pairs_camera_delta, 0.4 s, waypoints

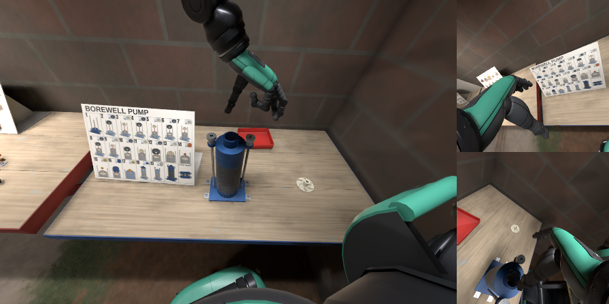R 59 -101 378, -6 68 73, 100 9 0, 96, tips 15 -12 123, 23 106 124, 6 106 125, -10 40 66, -21 38 60. L -364 -76 188, -4 69 72, 34 69 -64, 96, tips 15 12 123, 21 -106 124, 4 -106 125, -13 -107 122, -28 -104 102. Base. Head -20 40. Camera 1307, 4 -69 -72

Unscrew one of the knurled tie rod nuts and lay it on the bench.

R: position x=+7 y=+4 z=-5 rotation rx=-0.7 ry=+2.9 rz=+1.0 thumb thumb_x=+0 thumb_y=+0 thumb_z=+0 index index_x=+0 index_y=+0 index_z=+0 ring ring_x=+0 ring_y=+0 ring_z=+0 little little_x=+0 little_y=+0 little_z=+0 | L: position x=+0 y=+0 z=+0 | base forward=+0 left=+0 turn_left=+0.0
